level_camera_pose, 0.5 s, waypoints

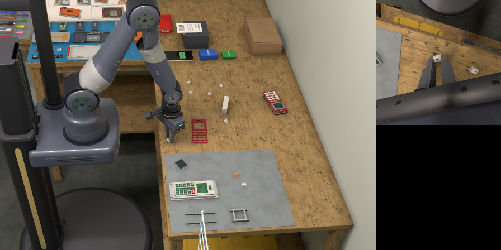R -8 1391 1366, 0 100 0, -63 0 78, 12. Base. Camera 1410, 3 70 72, 100 -4 0
R498848591500600500437500578012 B500500500

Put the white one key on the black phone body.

R501837580500600500406500535009
